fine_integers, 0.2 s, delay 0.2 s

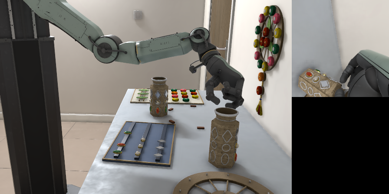R 700 440 162, 48 -64 -61, 62 73 -28, 7, tips 22 38 128, 24 75 130, 8 52 90, -13 49 80. Camera 1261 -188 431, -82 50 -29, 52 85 1
69971,44011,16206,6482,22219,-6883,653,2197,3795,12834,2369,7478,13034,787,5238,8965,-1345,4854,7991

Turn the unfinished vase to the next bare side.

70209,43736,18074,9211,23820,-5394,653,2262,3880,12831,2367,7465,13022,771,5291,8904,-1341,4854,7914
